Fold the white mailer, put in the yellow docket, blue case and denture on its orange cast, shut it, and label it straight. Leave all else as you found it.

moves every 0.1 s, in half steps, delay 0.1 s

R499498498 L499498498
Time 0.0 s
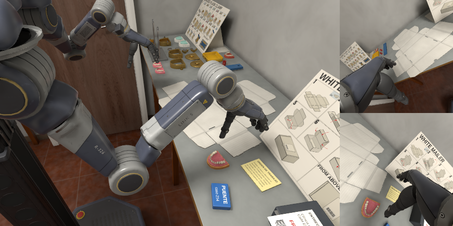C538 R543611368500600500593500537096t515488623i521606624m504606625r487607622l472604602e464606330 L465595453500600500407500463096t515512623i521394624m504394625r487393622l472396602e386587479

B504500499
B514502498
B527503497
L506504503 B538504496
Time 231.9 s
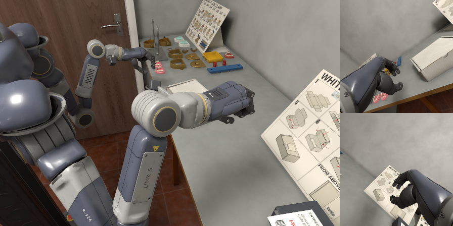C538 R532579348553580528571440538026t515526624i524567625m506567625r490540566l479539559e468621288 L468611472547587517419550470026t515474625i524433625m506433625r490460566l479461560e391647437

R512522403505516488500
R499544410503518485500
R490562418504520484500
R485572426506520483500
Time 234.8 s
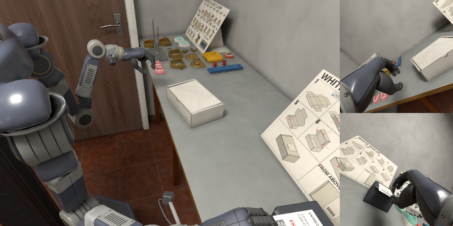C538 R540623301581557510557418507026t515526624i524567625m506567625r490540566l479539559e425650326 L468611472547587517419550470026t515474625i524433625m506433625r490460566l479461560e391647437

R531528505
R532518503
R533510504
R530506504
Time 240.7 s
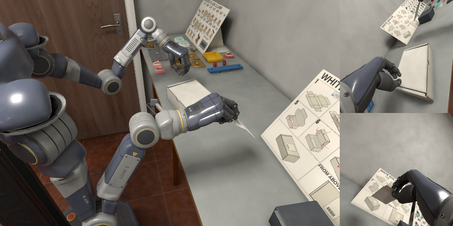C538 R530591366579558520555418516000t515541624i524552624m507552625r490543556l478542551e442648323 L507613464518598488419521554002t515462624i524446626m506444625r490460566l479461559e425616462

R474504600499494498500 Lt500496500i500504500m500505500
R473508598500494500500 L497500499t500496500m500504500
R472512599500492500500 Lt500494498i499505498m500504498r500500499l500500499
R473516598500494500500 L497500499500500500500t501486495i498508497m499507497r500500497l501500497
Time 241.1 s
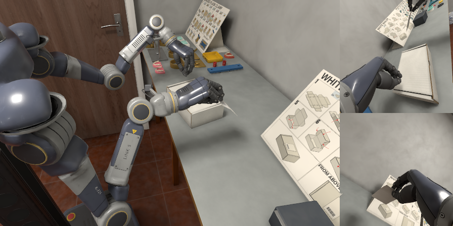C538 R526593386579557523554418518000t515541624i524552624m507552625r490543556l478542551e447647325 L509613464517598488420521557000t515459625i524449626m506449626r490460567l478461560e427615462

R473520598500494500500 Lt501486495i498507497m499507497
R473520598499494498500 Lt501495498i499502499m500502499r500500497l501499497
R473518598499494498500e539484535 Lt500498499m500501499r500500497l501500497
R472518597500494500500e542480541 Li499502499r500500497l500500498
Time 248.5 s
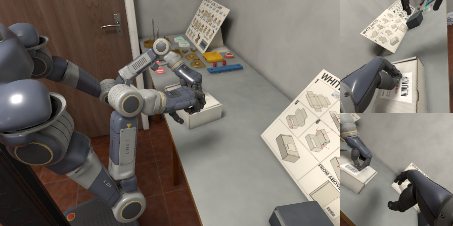C538 R506604381541588523577453543059t515509624i523584625m506584625r490540566l478539559e458643332 L517626434516598488420520557000t516453621i524449625m505452623r490458558l478459553e427623449

L547500522r500499498
L544494521
L537484520t501490496i498509496m500504498l500500499
L518460515t501490495i498510496m500505498
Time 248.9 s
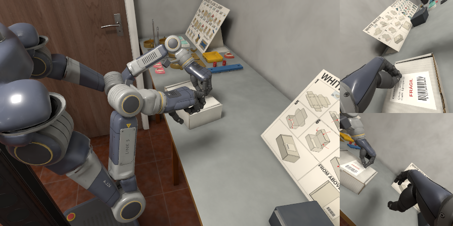C538 R506604381541588523577453543059t515509624i523584625m506584625r490540566l478539559e457643332 L526626438516598488420520557000t516452622i524448626m505452624r490457556l478458551e432617450

L491440512501496497500t500494496i498508497m499503498r500499499l500499499
L452442521499484494500t500499498i499503499m499499500r500501501l501500501
L421456531498470492500t499506500i500498500m500495501r500501504l501502505
L404470537498464492500t499519502i501487501m500484502r500503509l501503506
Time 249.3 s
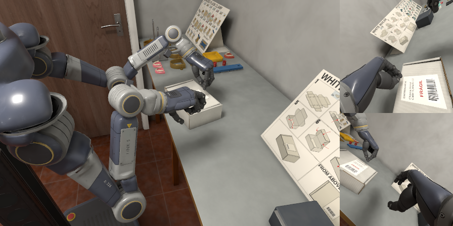C538 R507604381541588523577453543059t515509624i523584625m506584625r490540566l478539559e457643332 L522614443520597489416523550000t515453621i525449626m505451624r490457556l478458551e430618453

L399476537498462489500t499513502i501492501m500491502r500502505l501502507
L397480538498462489500t499515502i500488500m501487501r500500502
L397480538498462492500t500505500i499495499m501496500r500500502l500500502
L397480538498462492500t500511501i499489500m501489500l500500501
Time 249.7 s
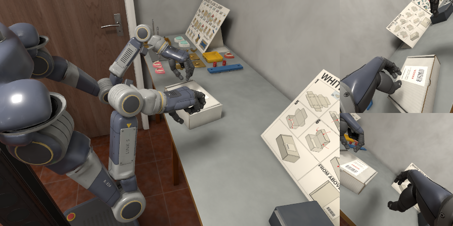C538 R506604381541588523577453543059t515509624i523584625m506584625r490540566l478539559e458643332 L501609451531595495408531524018t514470624i525437626m505436626r490459563l479461559e416631452

L397480538498462492500t500503501i499497500m500497500r500500502
L397478538498462492500t500510501i499491500m500490500r500500502
L397478538498462492500t501502500i499498499m501498499
L399480537498462492500t501510500i500490499m501491499
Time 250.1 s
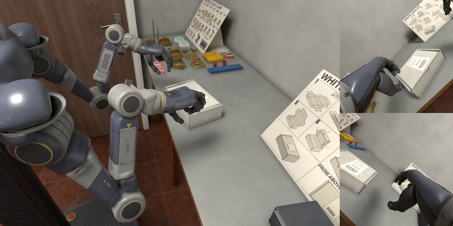C538 R506604381541588523577453543059t515509624i523584625m506584625r490540566l478539559e458643332 L479604460538592503408538496036t514478625i524428626m506428626r490459566l478461559e407638451

L406480533498466492500t501512500i500488500m500489500
L440488520500478496500i500490500
L479496507500492500500
hold
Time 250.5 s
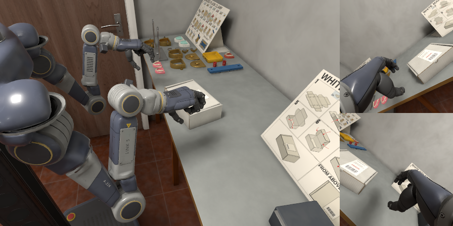C538 R506604381541588523577453543059t515509624i523584625m506584625r490540566l478539559e457643332 L464601466542590511412543478057t515489625i524417626m506417625r490459566l478461559e403640450

L499500498
R498500504 L502502499501504502500
R491510533498498504500 L519510505501522506500
R488522564495496507500m500499500 L539520512503540510500t500499500
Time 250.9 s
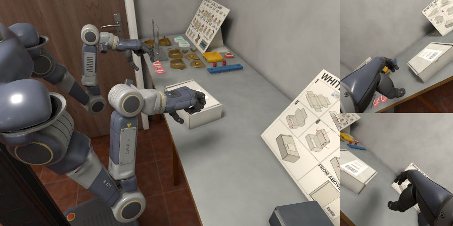C538 R506604382540589523577454543059t515509624i523584625m506584625r490540566l478539559e458643333 L465602466540591510411541481060t515491624i524416625m506416625r490459566l478461559e403639451

R487528579493496508500 L551526517502548512500
R486526580495498507500 L553528516503550514500
R483526579496498509500t500501500 L550526515505550513500
R482526577496496509500e519484529 L549526513505550513500
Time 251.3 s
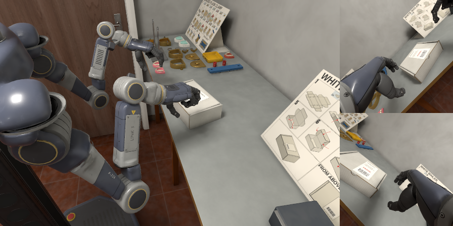C538 R504610397535592520579460547059t515509624i523584625m506584625r490540566l478539559e460641338 L474607469533594500406533510059t515490624i524416625m506416625r490459566l478461559e406636456

R484526576496496509500 L550526511505550513500
R486526577496496509500 L553526511504548511500
R486528577495496507500 L553526511502548512500
R487532570495498507500 L551528512503548514500
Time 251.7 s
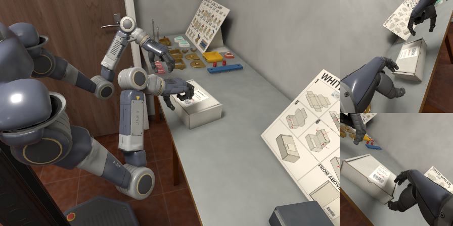C538 R500616415527595517580468550059t515510624i523584625m506584625r490540566l478539559e463638345 L485613472522597492414523546059t515490624i524416625m506416625r490459566l478461559e413627463

R490540547497498506500 L542538508504540511500
R493546520 L531546505504530507500
R496540505 L514546501502516503500
R499532498 L503540498
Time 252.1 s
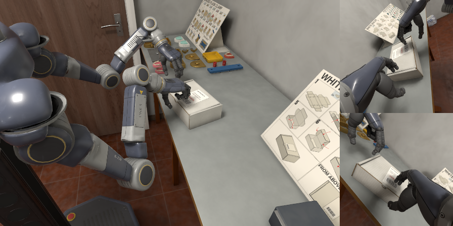C538 R498625426523596514581473552059t515510624i523584625m506584625r490540566l478539559e462638349 L494622474510599489431514571059t515490624i524416625m506416625r490459566l478461559e420616468

R499526498 L499534498
R499520498 L497526499
R498518501 L497524499501500502500
R499518505m500498501
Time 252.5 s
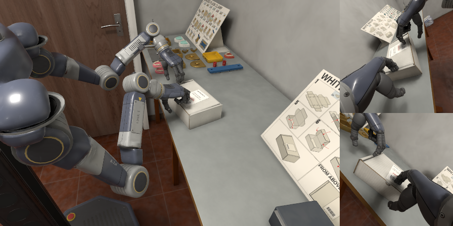C538 R498629426525596516580471552060t515510624i523584625m506586624r490540566l478539559e458640346 L495627474512599489433516572060t515490624i524416625m506415624r490459566l478461559e419619466

R498516508 Li500501500m501501502
R496516509i501499501m501498502
R495516512m502498502 Lm501501503
R494516513m502498502 Lm501501503
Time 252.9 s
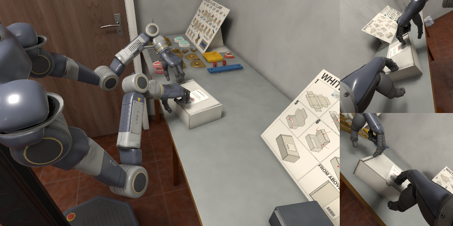C538 R498629427526595516580470551059t515510624i523584625m505584624r490540566l478539559e458640346 L495627474512599489433517572059t515490624i524416625m506416624r490459566l478461559e419619466

Rm502498502 Lm501501503
Lm501501503
Rm502497502
Rm502497502
Ri500499499 Lm500501503
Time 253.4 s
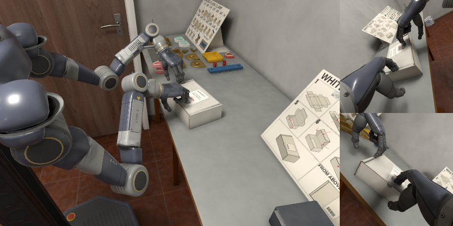C538 R497629428526595516580469551059t515510624i524583626m506585625r490540566l478539559e459640347 L495627474513599489433517572059t515490624i524417625m507416625r490459566l478461559e419619466

hold
R498514504m502496502 L498518501
R498494504i500501500 L500496500
R500472500 L501470497502498508500
R506452490m501497500 L489448493501486502500
R503440473502500499500m499501498 L467436487500474493500m500500499
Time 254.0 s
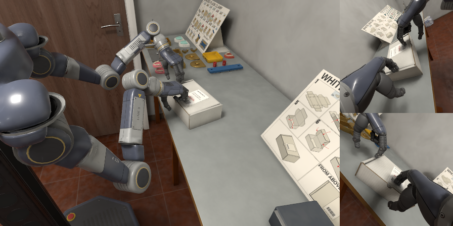C538 R498627428524596515581472552057t515510624i524583625m508581627r490540566l478539559e461638349 L496625474510599489432515572058t515490624i524417625m506417627r490459566l478461559e420617467

R501448446504500495500m499503498e515494487 L449448483498462489500m500499498
R506464425505502493500m499503499e502508464 L442464483496454489500m500499498
R511472415504504491500 L442472483495450487500
R511474415504502491500 L443472482495450487500i500499500
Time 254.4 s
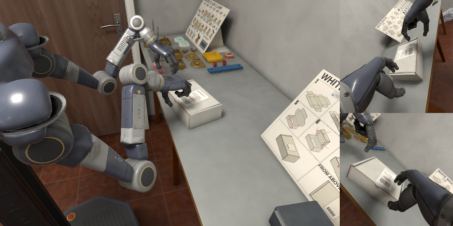C538 R499616418527595517580468551058t515510624i524583625m507583625r490540566l478539559e464637347 L487614472520598492417521551059t515490624i524417625m506417626r490459566l478461559e414625464

R510472416505502493500 L442472483495450487500
R510472416505502493500 L440472484497450486500
R510472416504504491500 L439472482497452486500
R510474416506504490500t500499500i500501500m500501500 L441472481496452489500t500501500m500499500
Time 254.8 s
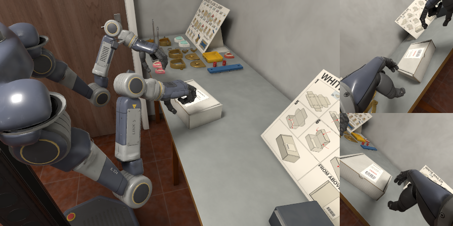C538 R502610400533592520579461548058t515510624i524583625m507584625r490540566l478539559e461641338 L475608469533595499407532515059t515490624i524416625m506416625r490459566l478461559e406635456

R510474416506502490500 L443472482496452489500
R509474423505502493500 L448474481498454488500
R505484453502502496500 L466484489498472492500
hold
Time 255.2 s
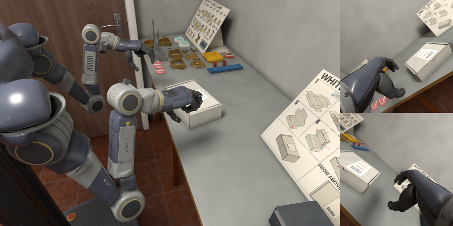C538 R505604382540589524576454545060t515509624i524584625m507584625r490540566l478539559e457643332 L463602465541591510411542480060t515491624i524416625m506415625r490459566l478461559e402640450

R500500500 L498500501
L500500500501500502500
hold
hold
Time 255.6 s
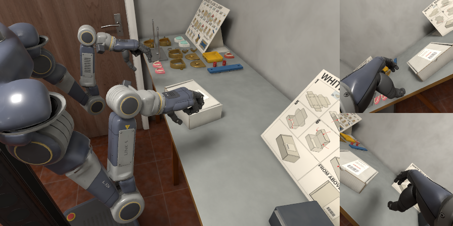C538 R505604381540588524577453544060t515509624i524584625m507584625r490540566l478539559e457643331 L461601465541591511413542476060t515491624i524416625m506415625r490459566l478461559e402640450

hold
hold
hold
hold
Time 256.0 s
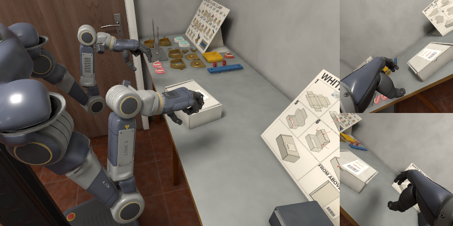C538 R505604381540588524577453544060t515509624i524584625m507584625r490540566l478539559e457643331 L461601465541591511412542476060t515491624i524416625m506415625r490459566l478461559e402640450

hold
hold
hold
hold
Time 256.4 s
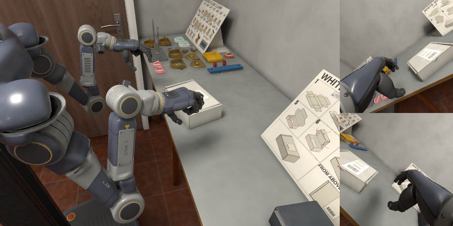C538 R505604381540588524577453544060t515509624i524584625m507584625r490540566l478539559e457643331 L461601465541591511412542476060t515491624i524416625m506415625r490459566l478461559e402640450

hold
hold
hold
hold
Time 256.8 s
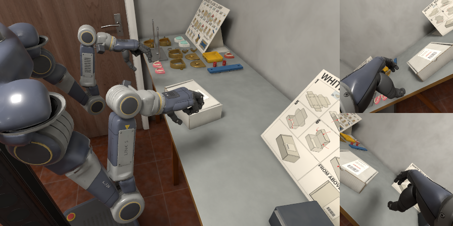C538 R505604381540588524577453544060t515509624i524584625m507584625r490540566l478539559e457643331 L461601465541591511412542476060t515491624i524416625m506415625r490459566l478461559e402640450

done
